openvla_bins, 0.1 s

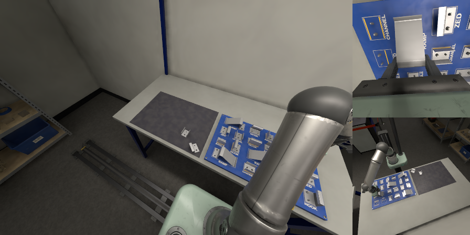R 633 183 614, 0 64 77, -48 67 -56, 57. Base. Camera 660, 0 -64 -77

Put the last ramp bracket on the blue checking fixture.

129 130 131 128 128 128 106 128 128 128
